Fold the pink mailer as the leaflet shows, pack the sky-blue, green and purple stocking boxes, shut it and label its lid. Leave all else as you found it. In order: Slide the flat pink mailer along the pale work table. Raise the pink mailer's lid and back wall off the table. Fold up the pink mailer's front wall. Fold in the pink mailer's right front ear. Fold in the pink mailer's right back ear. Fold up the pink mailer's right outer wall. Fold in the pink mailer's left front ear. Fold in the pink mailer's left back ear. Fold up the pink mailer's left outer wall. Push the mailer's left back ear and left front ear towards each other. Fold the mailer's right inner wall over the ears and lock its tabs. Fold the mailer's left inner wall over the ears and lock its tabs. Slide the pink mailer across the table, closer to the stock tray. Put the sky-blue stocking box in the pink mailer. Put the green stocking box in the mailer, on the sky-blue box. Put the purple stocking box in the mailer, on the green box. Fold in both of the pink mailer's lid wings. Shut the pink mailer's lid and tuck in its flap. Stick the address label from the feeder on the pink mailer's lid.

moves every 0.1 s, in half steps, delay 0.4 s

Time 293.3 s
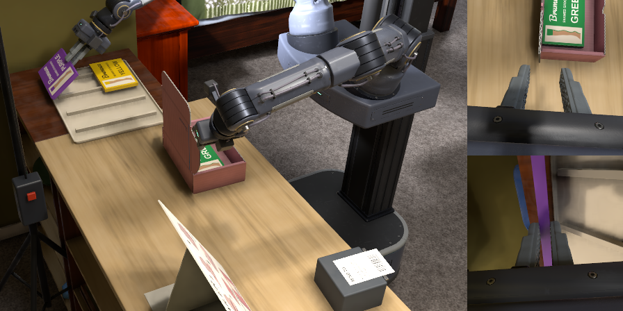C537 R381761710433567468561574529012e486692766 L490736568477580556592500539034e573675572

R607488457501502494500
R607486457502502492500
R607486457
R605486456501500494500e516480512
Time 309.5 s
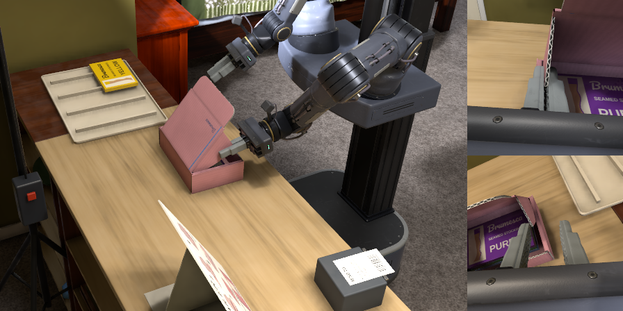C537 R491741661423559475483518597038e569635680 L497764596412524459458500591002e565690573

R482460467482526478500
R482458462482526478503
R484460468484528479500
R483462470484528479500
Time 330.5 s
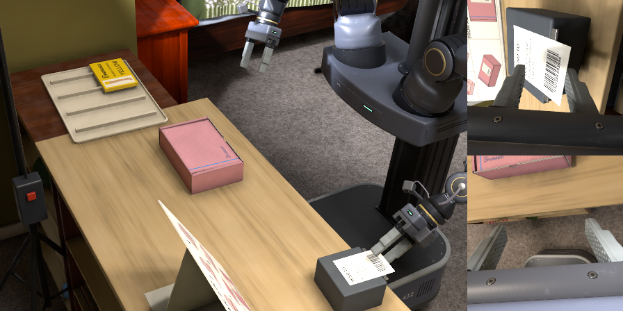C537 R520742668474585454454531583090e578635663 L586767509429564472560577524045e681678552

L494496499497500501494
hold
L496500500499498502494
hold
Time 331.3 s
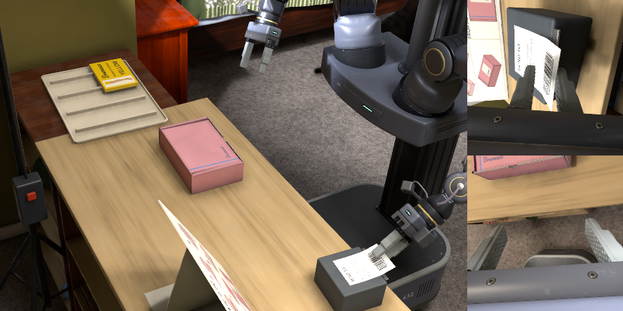C537 R519742668474585454454531583090e578635663 L585767509429564471560577524022e680678551

L501498503500500500497
hold
L501496503500500500497
hold
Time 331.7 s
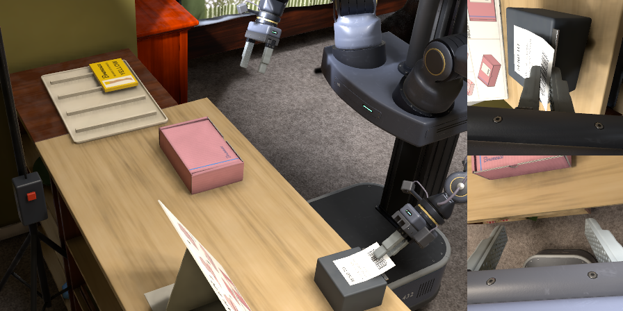C537 R520742668474585454454531583090e578635663 L586767509429565471560576524010e680678551

hold
hold
hold
L494472499
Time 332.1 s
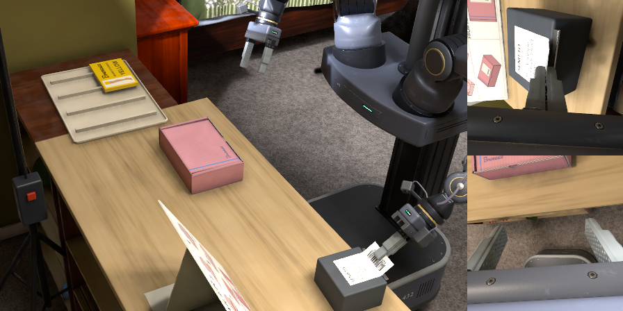C537 R520742668474585454454531583090e578635663 L586767509429565471560576525000e680677551

L489446496
L479430493
L473438494
L468434500
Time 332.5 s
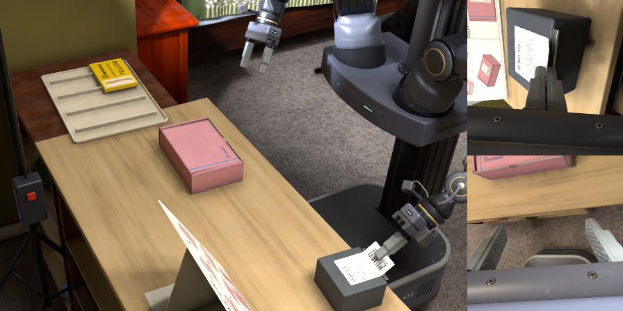C537 R520742667474585454454531583090e578635663 L586766509429565472560576525000e679675552

L464432514
L453448547
L440474577
L433488593
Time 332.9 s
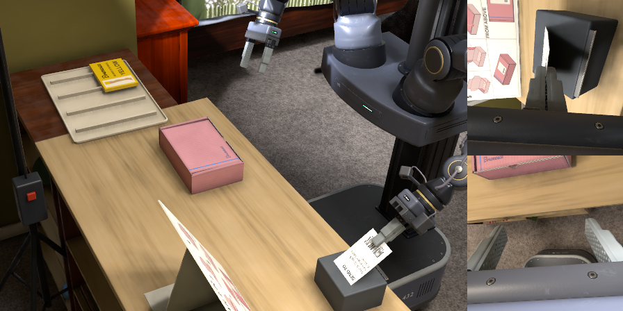C537 R520742668474585454454531583090e578635663 L580753508429565472560576525000e671661555

L434490596499498502500
L435490594
L434490596e468542468
L434490596e446530469
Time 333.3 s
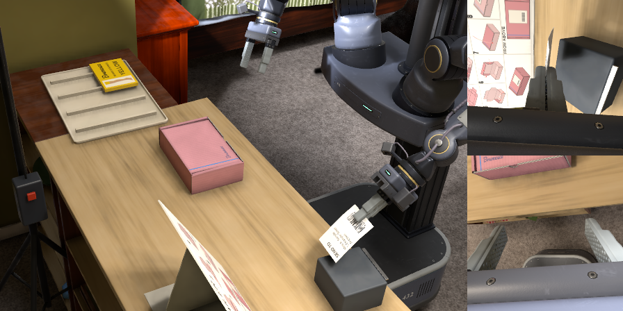C537 R520742668474585454454531583090e578635663 L566745523429565471560576525000e669659555

L433492598500498500500e431534468
L435494594e416536470
L435496594e404536475
L433498598e391538482
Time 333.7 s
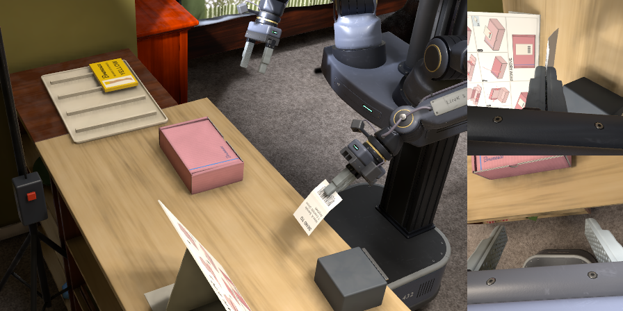C537 R520742668474585454454531583090e578635663 L554744541429564471559577525000e664668548

L435500594e385536492
L434498596500498500500e377532502
L434498596e373530513
L434502596e372528526
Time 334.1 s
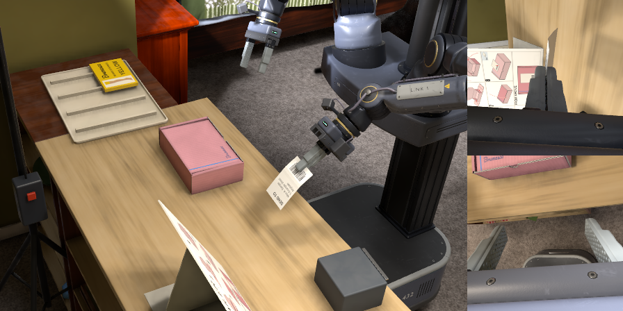C537 R520742668474585454454531583090e578635663 L540743560429564470559577526000e644676543

L434504596e375528537
L434504596500498500500e380528545
L434506596e383528556
L435508594e393528563
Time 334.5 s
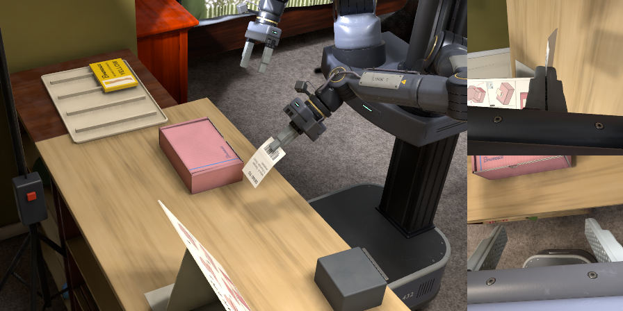C537 R519742668474585454454531583090e578635663 L525744580430564469558577526000e619682544

L434508596500500500500e400524570
L436508592e408524577
L442508586500498500500e420522576
L464504555
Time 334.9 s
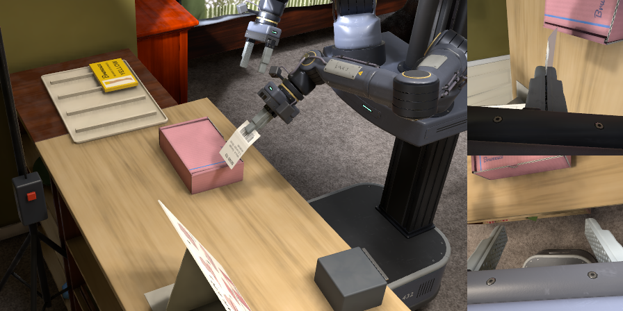C537 R519742668474585454454531583090e578635664 L511745599430564468558577527000e594688555

L487500523
hold
hold
hold
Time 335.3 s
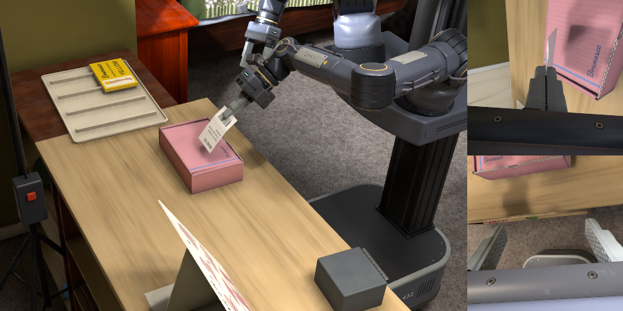C537 R519742668474585454454531583090e577634663 L499747616431565467558576527000e578692569

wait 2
L501500498
hold
L503498499
hold
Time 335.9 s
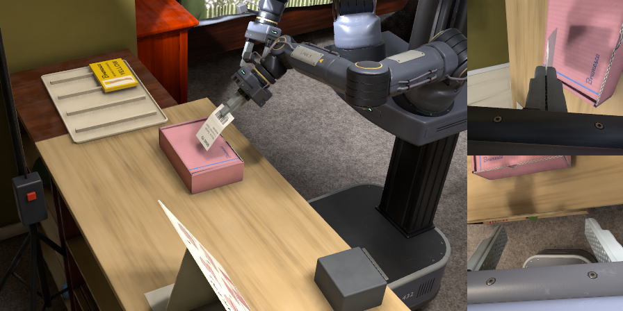C537 R519742668474585454454531583090e577634663 L499747616431564468558576528000e578692569

hold
B503496500
B509486501
B517474501
B522467501
B521469501
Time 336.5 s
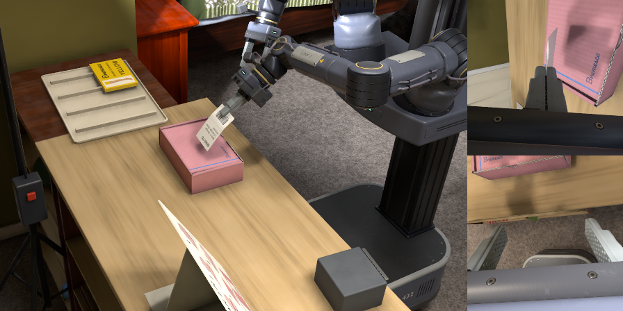C537 R519742668474585454454531583090e577634664 L499747616431564468558576528000e578692569

B515479501
hold
hold
hold
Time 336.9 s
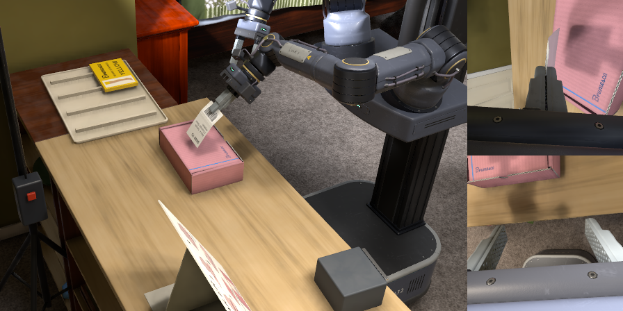C537 R508742674474585454454531583090e564634670 L487747622431565468558576528000e566692576

hold
hold
hold
hold
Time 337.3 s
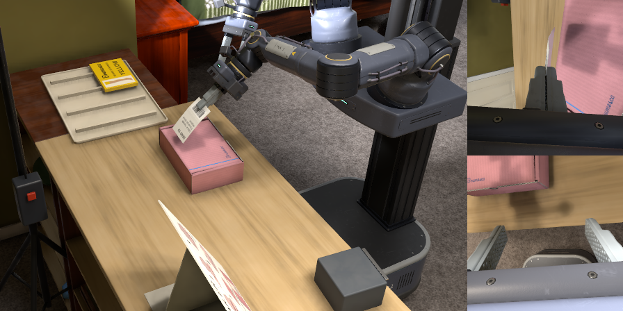C537 R505742675474585454454531583090e562634671 L484747623431564467558577528000e564692577

hold
L503522502
L504546505
L511558509500498500500
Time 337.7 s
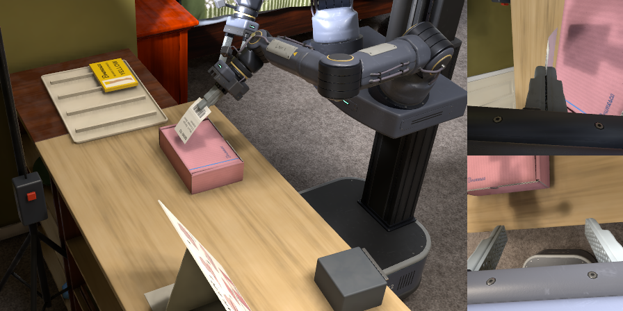C537 R504742675474585454454531583090e562634671 L484747623431564467558576528000e564692577

L519552511e492538507
L525554512e495540504
L524554511e497536505
L519550511e497536505
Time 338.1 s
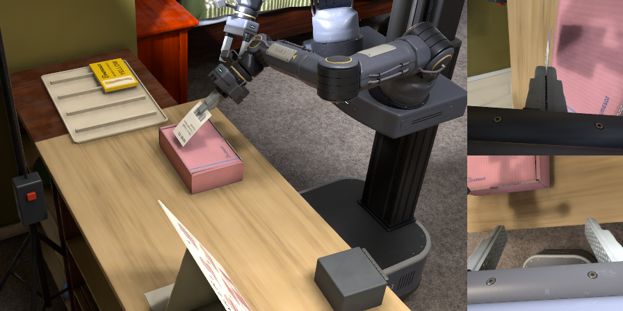C537 R504742675474585454454531583090e562634671 L484753624431565467558576528000e562696578

Re500502500 L512540507
L508526502
L503510499
hold
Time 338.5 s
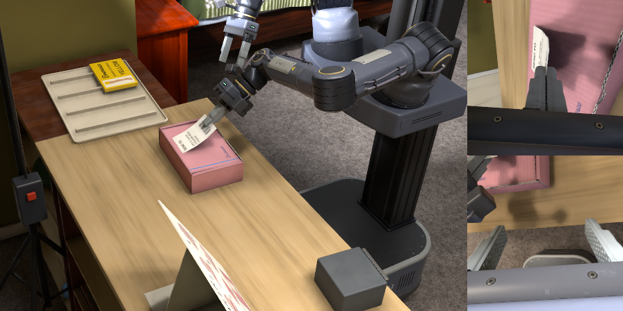C537 R504742675474585454454531583090e562634671 L489765626431564467558577528000e561703579

hold
L502498501500500500512
hold
hold
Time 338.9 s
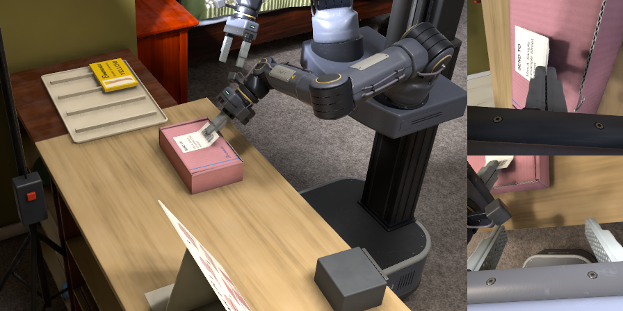C537 R504742675474585454454531583090e562634671 L490769627431564467558576528000e561706579

hold
hold
hold
hold
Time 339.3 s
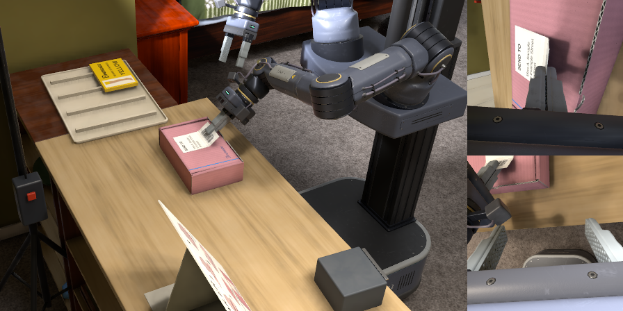C537 R504742675474585454454531583090e562634671 L490769627431564467558576528004e561706579

hold
L513488505
L525476512500500500507
L527466513503500495500
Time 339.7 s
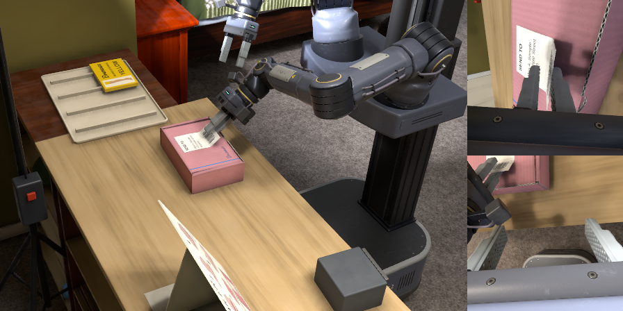C537 R504742675474585454454531583090e562634671 L490769627431564467558576528012e561706579

L519468511505500487511
L502474501509500475500
L488482493513500468504
L478482490517500466500
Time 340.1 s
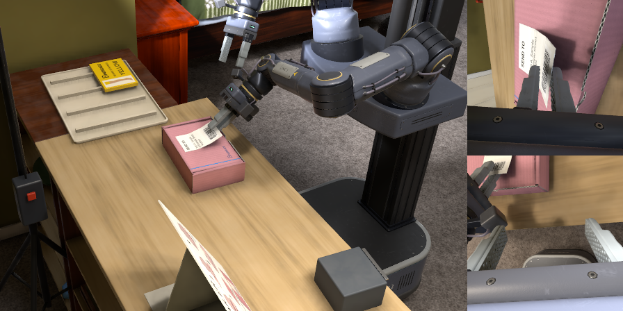C537 R504742675474585454454531583090e562634671 L493765628432566468559575529016e562703578

L478484490517500466500e500492500
Re498500499 L480484491516500468500
L480490491516500468500
L476504489516500468500
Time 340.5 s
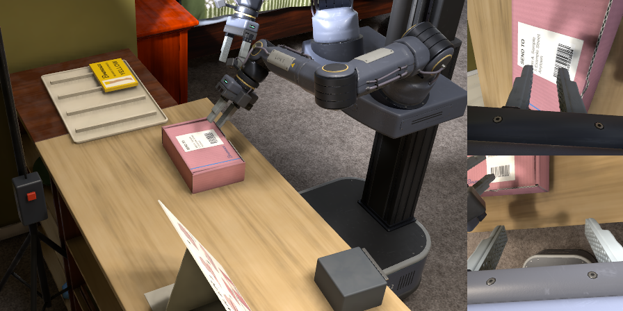C537 R504742675474585454454531583090e562634671 L492761627447581474573559535027e563697577

L470518488517500466500
L469532485517500466500
L469534485516500468500
L469536485515500469500
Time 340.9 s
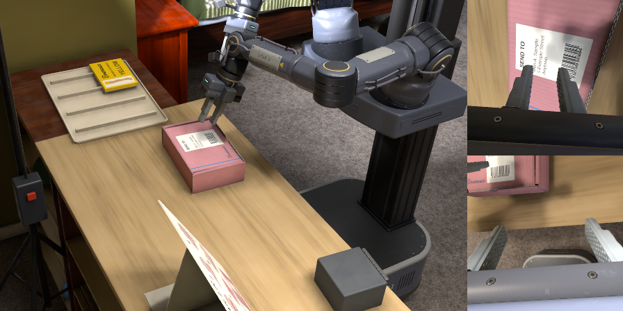C537 R504742675474585454454531583090e562634671 L487760625468593485584535541027e561698579

L473538487511500472500
L484538491508500482500
L495536497
L501522498
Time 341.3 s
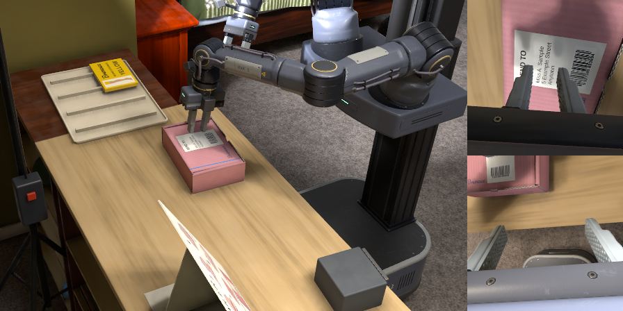C537 R504742675474585454454531583090e562634671 L480767622492600497590509543027e555703589

L503506499
L503492499e501504498
L510478503
L533476514
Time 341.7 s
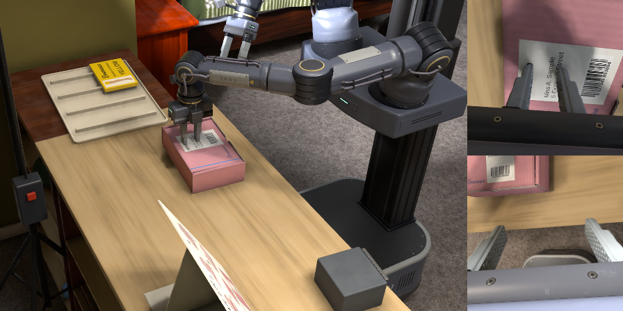C537 R504742675474585454454531583090e562634671 L478773621500600501590500543027e551707595

L555486524
L546508519
L524520511
L507522504e503520499
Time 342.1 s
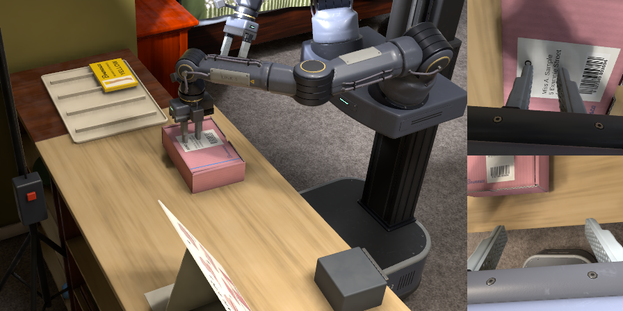C537 R504742675474585454454531583090e562634671 L480770622500600500590500543027e553706592

L503516499
L503510499
L503506499
L503488499
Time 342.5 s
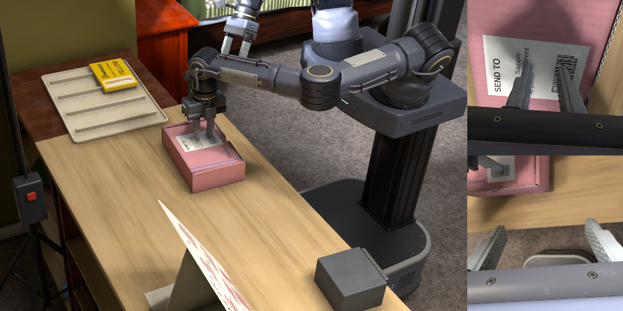C537 R504742675474585454454531583090e562634671 L486773625500600500590500544027e555707588

L506464501501500498518
L517432507
L531414511499500502536e512458479
L555420504493500512500e532460452
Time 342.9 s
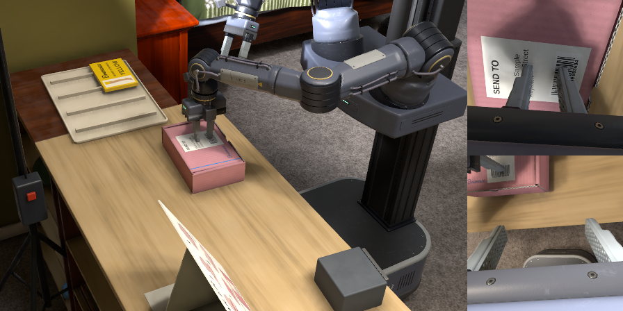C537 R504742675474585454454531583090e562634671 L486773625500600500590500544027e555707588

L578436496488500525540e555456428
L591444490485500531527e567450423
L594446489485500531500e564454435
L591442490485500531500e562452448
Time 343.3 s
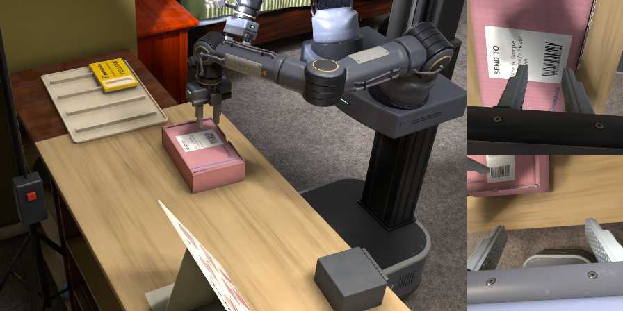C537 R504742675474585454454531583090e562634671 L492758626497600498590504544052e559699582

L586448491486500529500e555456460
L556468495492500518500e536470477
L521488500
hold
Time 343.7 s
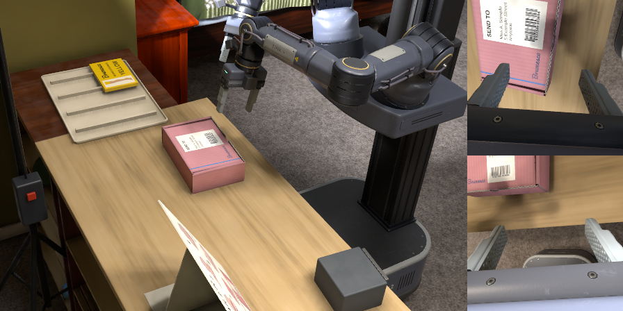C537 R504742675474585454454531583090e562634671 L513745624471595486585532541079e572689568

hold
hold
hold
hold
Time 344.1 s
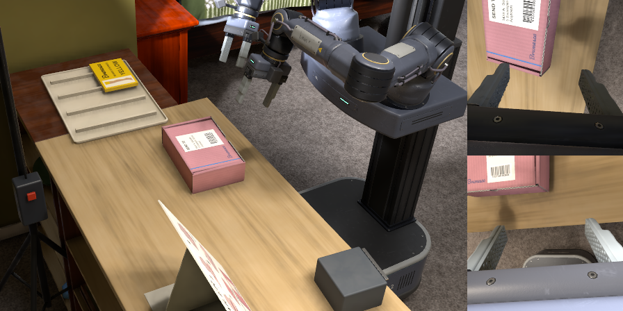C537 R504742675474585454454531583090e562634671 L518742623466593484583537541079e577685565

hold
hold
hold
hold
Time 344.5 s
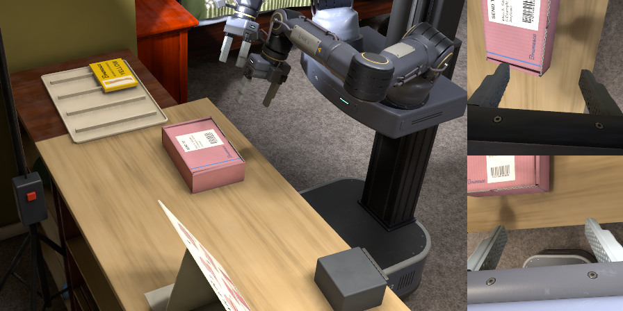C537 R504742675474585454454531583090e562634671 L518742624466593484584537541079e577685565

hold
hold
hold
hold
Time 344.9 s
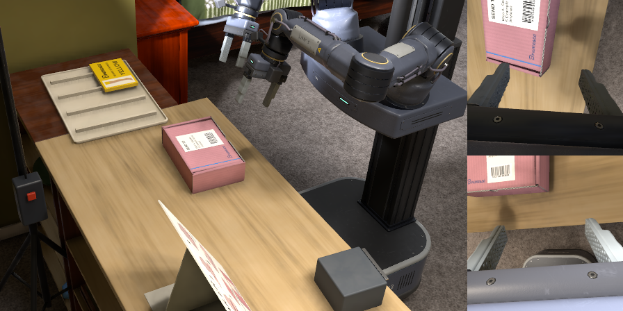C537 R504742675474585454454531583090e562634671 L518742624466593484584537541079e577685565

done
